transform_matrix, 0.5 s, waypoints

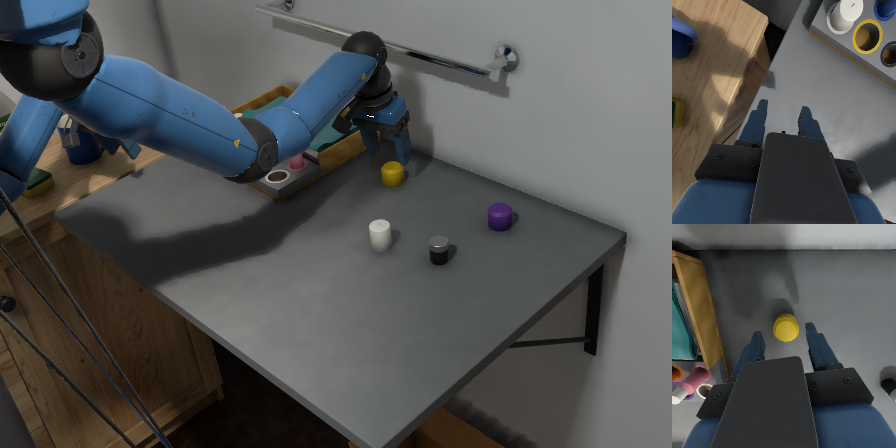R 695 -154 66, 21 2 -98, 10 -100 0, 60. L 410 290 92, 36 8 -93, 22 -98 0, 46. Base. Camera -323 -1035 846, 57 59 -57, 65 -75 -12
right matrix: 0.973 0.099 0.208 0.695 0.096 -0.995 0.022 -0.154 0.209 -0.001 -0.978 0.066; gripper: 0.060
left matrix: 0.905 0.221 0.363 0.410 0.205 -0.975 0.083 0.290 0.372 0.000 -0.928 0.092; gripper: 0.046
base: 0.000 0.000 0.000

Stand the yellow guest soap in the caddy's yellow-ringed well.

right matrix: 0.973 0.100 0.210 0.697 0.097 -0.995 0.021 -0.156 0.211 0.000 -0.978 0.032
left matrix: 0.905 0.221 0.363 0.410 0.205 -0.975 0.083 0.289 0.372 -0.001 -0.928 0.092
